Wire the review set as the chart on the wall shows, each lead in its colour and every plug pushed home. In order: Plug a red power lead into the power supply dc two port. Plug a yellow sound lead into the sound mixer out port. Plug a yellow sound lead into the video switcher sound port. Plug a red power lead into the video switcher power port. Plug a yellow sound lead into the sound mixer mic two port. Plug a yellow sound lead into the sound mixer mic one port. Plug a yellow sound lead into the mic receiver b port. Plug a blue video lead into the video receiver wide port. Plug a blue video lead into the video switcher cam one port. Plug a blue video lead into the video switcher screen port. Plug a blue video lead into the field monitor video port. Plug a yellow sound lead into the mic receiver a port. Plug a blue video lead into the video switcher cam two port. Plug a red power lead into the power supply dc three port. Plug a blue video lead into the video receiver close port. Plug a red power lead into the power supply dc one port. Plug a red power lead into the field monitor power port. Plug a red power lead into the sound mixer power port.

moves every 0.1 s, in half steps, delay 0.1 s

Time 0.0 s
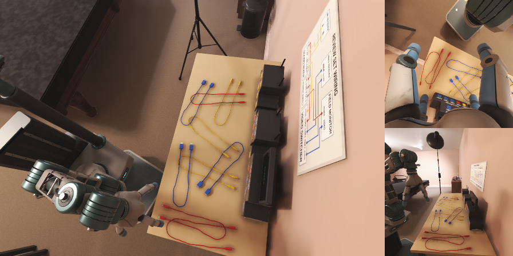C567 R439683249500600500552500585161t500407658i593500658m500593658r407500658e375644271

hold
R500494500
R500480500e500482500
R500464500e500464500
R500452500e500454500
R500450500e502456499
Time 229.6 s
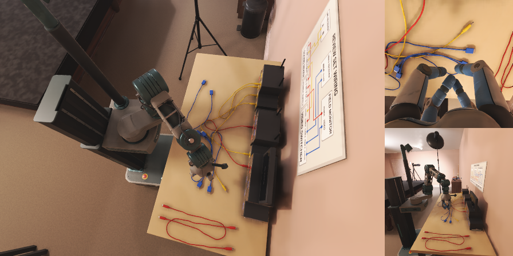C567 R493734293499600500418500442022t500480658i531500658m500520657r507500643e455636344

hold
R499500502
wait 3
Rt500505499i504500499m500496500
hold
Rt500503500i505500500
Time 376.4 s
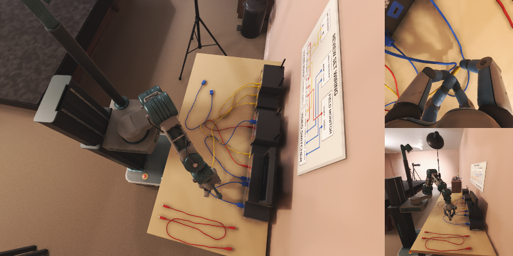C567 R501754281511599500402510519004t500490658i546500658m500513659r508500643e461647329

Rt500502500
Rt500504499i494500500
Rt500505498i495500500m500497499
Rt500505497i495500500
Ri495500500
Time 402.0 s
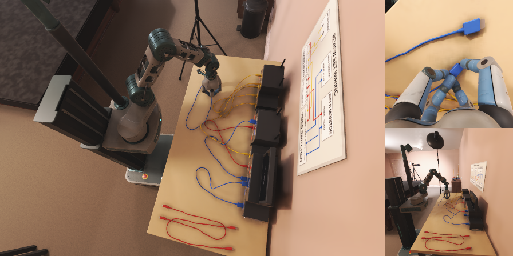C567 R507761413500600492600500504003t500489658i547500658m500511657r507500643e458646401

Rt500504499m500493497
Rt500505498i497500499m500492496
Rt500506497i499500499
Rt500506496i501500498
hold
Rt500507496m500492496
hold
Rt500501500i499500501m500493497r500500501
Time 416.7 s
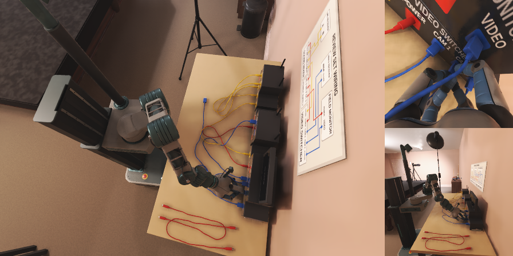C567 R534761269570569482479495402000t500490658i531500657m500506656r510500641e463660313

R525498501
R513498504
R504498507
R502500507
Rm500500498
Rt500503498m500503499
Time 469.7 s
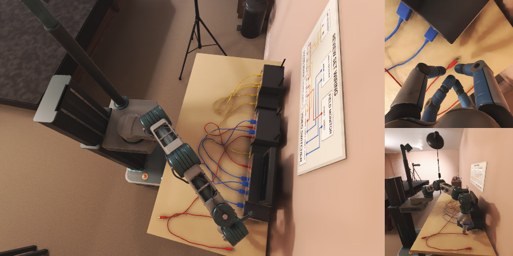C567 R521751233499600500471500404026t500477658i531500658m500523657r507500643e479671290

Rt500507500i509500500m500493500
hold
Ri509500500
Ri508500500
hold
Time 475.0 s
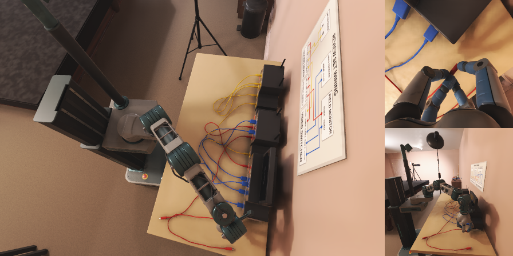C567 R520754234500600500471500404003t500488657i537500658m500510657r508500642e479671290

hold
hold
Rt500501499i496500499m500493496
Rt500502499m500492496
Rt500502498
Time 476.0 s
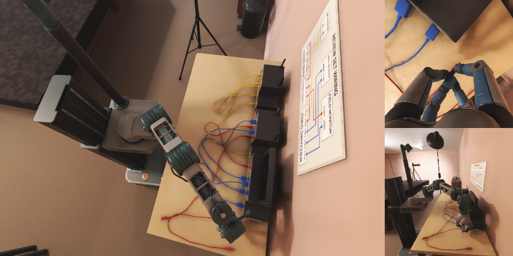C567 R518753234502600500472500404002t500490658i530500658m500510657r508500642e477670292

R445484524496488484500
R430482534497480480500
R421482544498474477500
R417486557499470475500
R420490568501466475500
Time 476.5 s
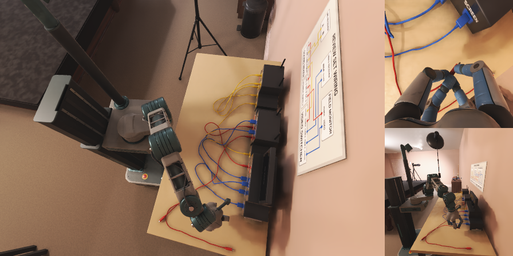C567 R501749244520598499491501400002t500490658i530500658m500510657r508500642e460656304

R429494579500464477500
R439498586502466480500
R457500596503470482500
R476500603504474487500
R495502611503476488500e477484558
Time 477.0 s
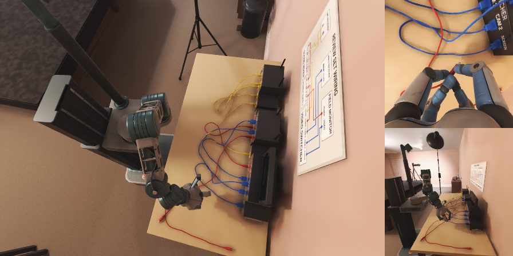C567 R488748268537593507520500402002t500490658i530500658m500510657r508500642e447646317

R506502614505480491500
R512502616505482491500
R515502615505484491500
R516504615504488493500
R518502616504492495500
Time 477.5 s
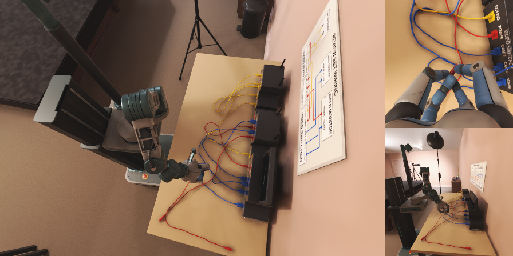C567 R491749299543589516534500406002t500490658i530500658m500510657r508500642e443641333

R523502615504496495500
R525502616502498494500
R525504616
R527504616503500497500
R530502613503504497500e490492564
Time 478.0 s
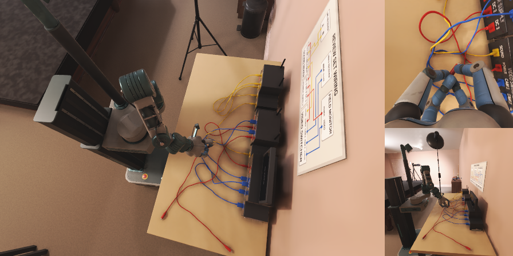C567 R498750330547587518536500407002t500490658i530500658m500510657r508500642e442637350

R531502609502510494500
R533502610502516494500e485496566
R536502604502520494500e478502569
R541500602502524494500e480506569
R544500598502528492500e491504566
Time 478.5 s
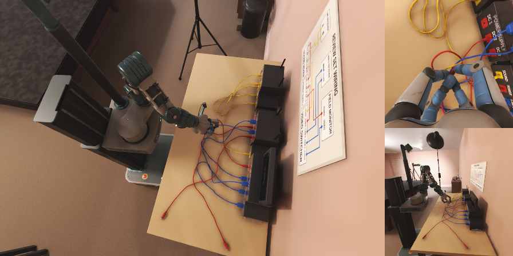C567 R507750357552584511521500402002t500490658i530500658m500510657r508500642e438636368

R553504584500530492500
R561506570500530494500
R572506552500532494500
R579506537500532492500
R580510525498528491500
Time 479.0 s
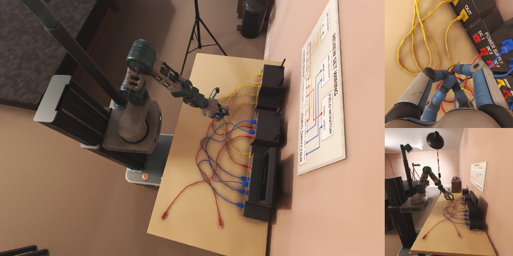C567 R524752374558581496494500400002t500490658i530500658m500510658r508500642e445640381

R575512515498522493500
R568516503499516496500
R562518493499510496500
R558522486
R554522485
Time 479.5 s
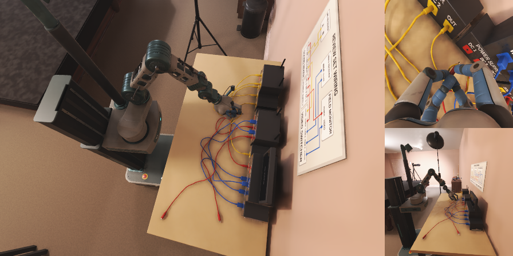C567 R541756375561579488481500402002t500490658i529500658m500510658r508500642e458648385

R548520487501500498500
R539516488
R528512491
R518508495
R507504498499500498500
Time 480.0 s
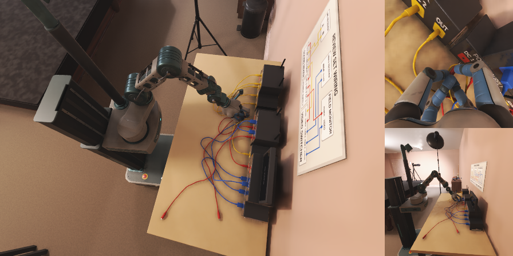C567 R550761372561578488481500402002t500490658i529500658m500510658r508500642e466653383

R502500499
hold
hold
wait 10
R504496499501500502500
R509494498501502502500
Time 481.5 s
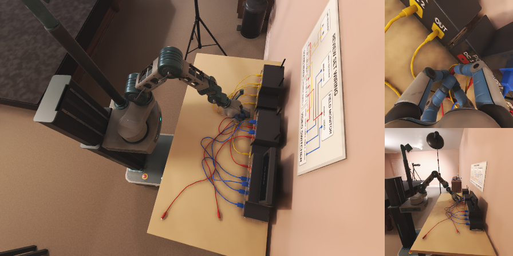C567 R551761372562578488481500402002t500490658i529500658m500510658r508500642e466653383

R511494497501502502500
R509496498
hold
hold
hold
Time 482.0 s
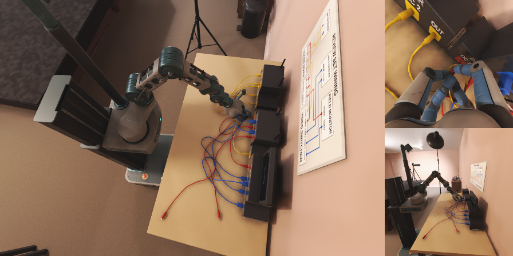C567 R553759372561579488480500402002t500490658i529500658m500510658r508500642e467653383

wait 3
R502500499
R507500498499502502500
R507500498
R506500500
hold
R502502499
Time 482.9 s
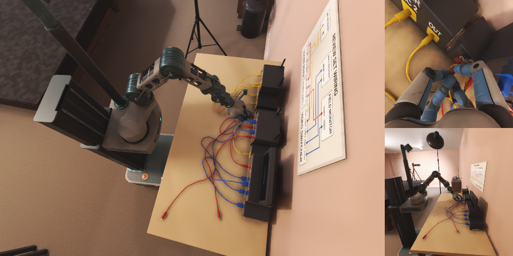C567 R554759371560579487479500402002t500490658i529500658m500510658r508500642e468653383

hold
R502502499
R504500499
R504500499
hold
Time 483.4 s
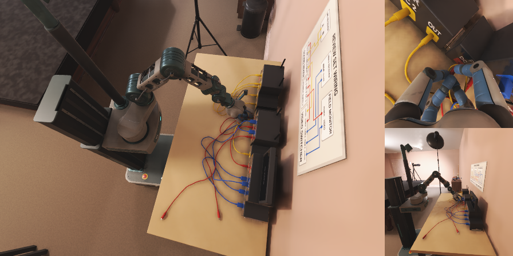C567 R554760371559579487479500402002t500490658i529500658m500510658r508500642e469654383

R504498499
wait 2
R504498499498500493500t500501499i501500500m500491494
R504498499496500486500t500502499m500488493
R504498501494500484500t500503499m500485492
R504498499495500482500t500505498m500485491
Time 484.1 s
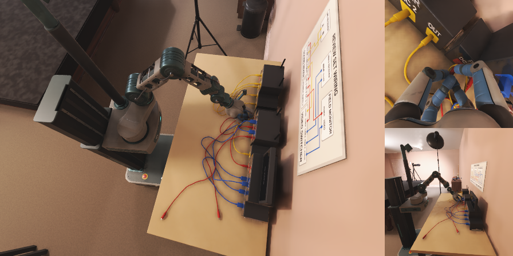C567 R555760371565575486479499402002t500489658i529500657m500510657r508500642e468655384

R502498499496500484500t500506497
R502498499498500487500t500508496
hold
hold
hold
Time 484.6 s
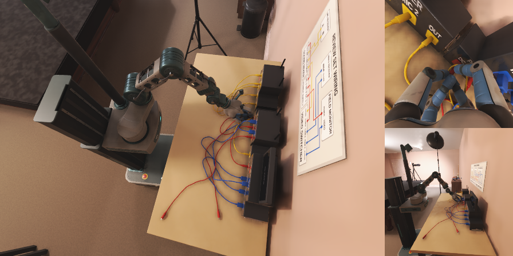C567 R555760372571569485479499402002t500489658i529500657m500509657r508500642e467656385

R507496496
R510496493
R515496492
R517496490
R521496492
R521494494
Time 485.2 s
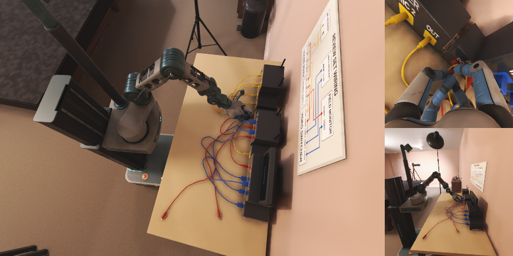C567 R556760371570569485479499402001t500489658i529500657m500509656r508500642e468656384

R521494492t500502499m500494497
R519498491t500503499m500491496
R515500492t500505498m500488494
R517500492499502498500t500507497
R519500493t500509497m500487493
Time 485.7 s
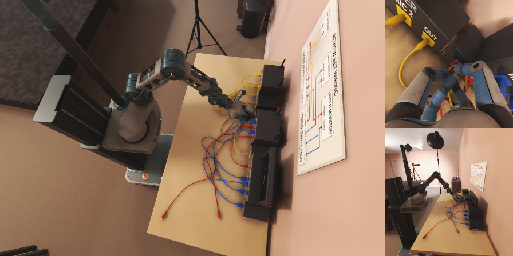C567 R557759371570569485480499402002t500489658i529500657m500509657r508500642e469656384

Rt500510496
R519498493
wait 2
Rt500491499m500507500
hold
Rt500491498
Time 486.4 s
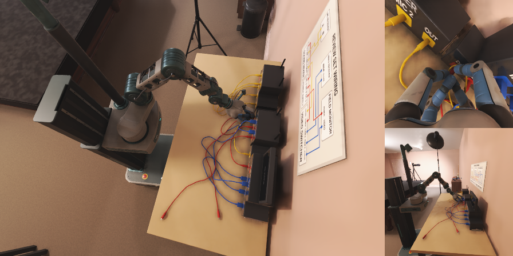C567 R558759371571569484479499402008t500486657i527500656m500512656r508500642e470657384

Rt500489499m500507500
Rt500496501m500506500
R506502495t500500502m500504501
Rt500504501
Rm500501501
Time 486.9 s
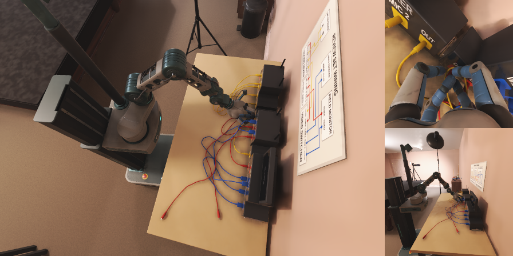C567 R559759370571568484479499402023t500478658i523500654m500520657r507500642e470657384

hold
hold
R501498496
R499496498
R490492499
R482484503
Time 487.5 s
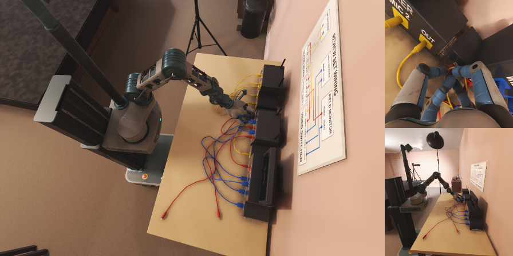C567 R558758370571568484479499402021t500480658i525500656m500520657r507500643e469656384

R472476509501498502500
R467468513503498505500i503500501
R461462514502498507500
R454456514504500509500
R445450509503502511500
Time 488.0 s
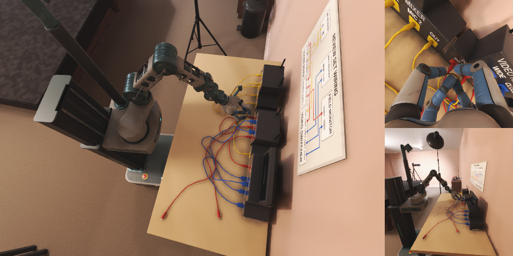C567 R549750373568572486480500402022t500480658i530500657m500520657r507500643e459647385

R436444504504506514500
R427444493506510516500
R422448481505514518500
R421458464507520519500
R420466447509524519500
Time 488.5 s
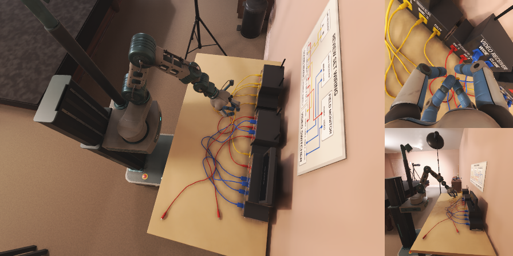C567 R530736370557581483470501405022t500480658i530500658m500520657r507500643e439636386

R417478428509530519500
R417486413510534517500
R417492405510536517500
R416492403510536517500
R416494401510538517500
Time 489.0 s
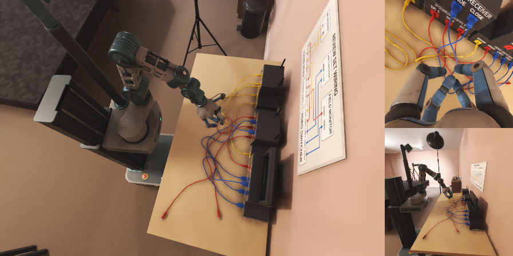C567 R507732348538589477444503417022t500480658i530500658m500520657r507500643e428631382

R419498399510538515500
R424502395511540514500
R427506391513542512500
R432506391514542510500e523506463
R432508389514540508500
